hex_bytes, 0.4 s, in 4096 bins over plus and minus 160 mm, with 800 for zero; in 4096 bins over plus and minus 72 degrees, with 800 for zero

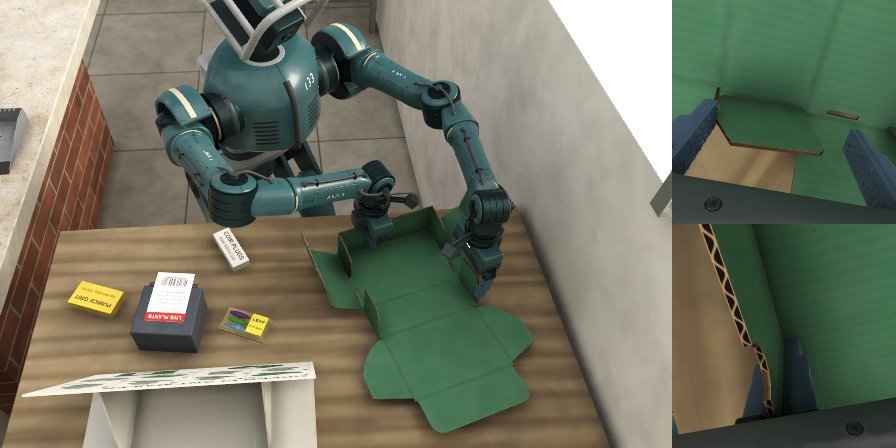R 101 1046 808, 1 100 0, 35 0 -94, 3. L 303 1004 697, 0 100 0, -36 0 93, 99. Base. Camera 1061, 2 77 63, 100 -2 0

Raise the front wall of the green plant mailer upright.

800800800800800800FFF7FD9936B28047FB800360800800800
